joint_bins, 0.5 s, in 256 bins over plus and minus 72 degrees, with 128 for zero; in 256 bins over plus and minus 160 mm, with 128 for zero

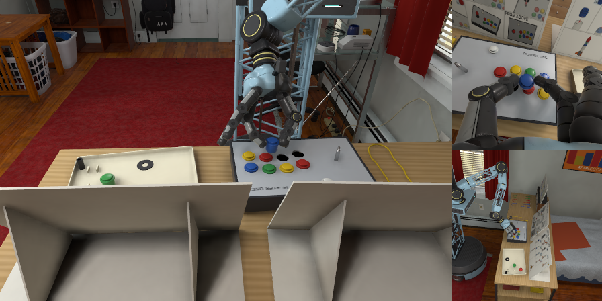R joints -32 63 -49 136 151 70 -52, 676 -68 106, 75 9 -65, 20 -98 9, 29, tips 0 -27 176, 30 111 167, 0 25 178, -30 114 166. Torso joints 583. Camera 1319 -152 537, -81 -3 -59, -4 100 0

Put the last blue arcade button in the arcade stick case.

126 129 130 129 127 132 124 23 128 128 128 128 128 128 128 128 128 128 128 128 128
